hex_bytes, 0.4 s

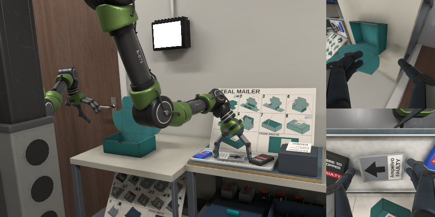R 258 384 1078, 0 100 0, -91 0 42, 116, tips 0 -67 145, 12 66 147, -12 66 147. L -376 242 1399, 64 76 -10, -64 60 48, 79, tips 0 49 145, 12 -47 147, -12 -48 147. Base. Camera 418, -1 16 99, 100 6 0

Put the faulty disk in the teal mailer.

7F47FE7FE8008008002A28008628038007AB8048007B48028008008008008008005DD800800800800800800800800800800800800
